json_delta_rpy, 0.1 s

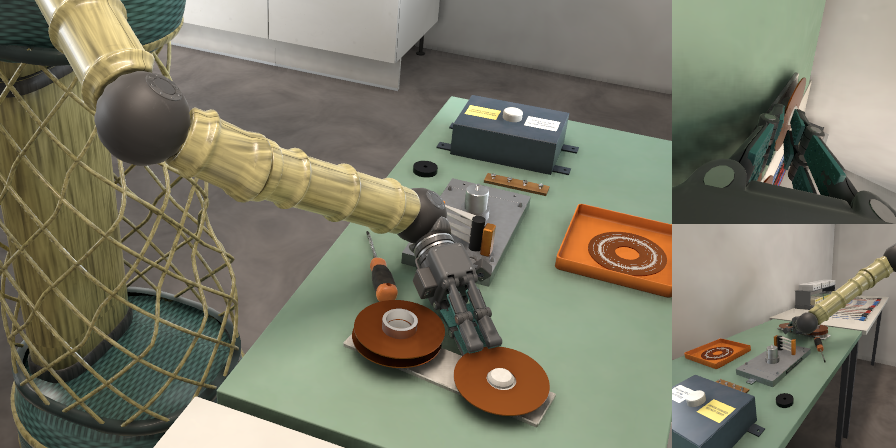R 892 -348 857, 65 -67 -35, 24 -26 94, 12. Camera 1088 -1362 1701, -32 78 -54, 92 40 3

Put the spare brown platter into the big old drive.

{"arm": {"position": {"x": 1.7, "y": -2.2, "z": 2.8}, "rotation": {"roll": -1.0, "pitch": -1.1, "yaw": 0.0}}}
